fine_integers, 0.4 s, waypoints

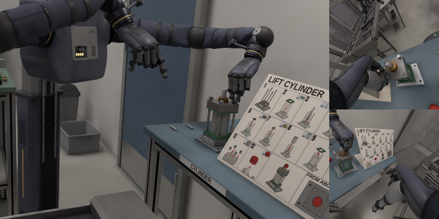R 467 -108 254, 1 26 -97, 100 -5 0, 72, tips 15 -12 123, 15 106 124, 6 44 74, -10 40 66, -21 39 60. L 631 163 167, 6 0 -100, 17 99 1, 1, tips 15 -35 124, 16 -60 125, 7 -44 69, -10 -40 61, -21 -40 55. Base. Camera 1055 -956 427, -51 82 -26, 84 54 9
46724,-10845,25399,-21371,-20301,-2834,7183,1514,-1230,12299,1547,10552,12379,594,4354,7406,-1013,4035,6610,-2111,3865,5992,63097,16264,16657,2632,30741,103,145,1540,-3516,12365,1589,-5964,12547,652,-4356,6919,-972,-4010,6131,-2087,-3970,5544,0,0,0

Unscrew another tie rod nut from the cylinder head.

46732,-10846,25391,-21378,-20304,-2834,7166,1492,-1200,12307,1539,10564,12396,589,4337,7468,-1021,4064,6594,-2142,3889,6056,63179,16351,16771,-9761,29566,98,0,1694,-5010,11863,1858,-4165,11842,653,-4365,6451,-965,-4099,5667,-2117,-4049,5221,2,0,-1
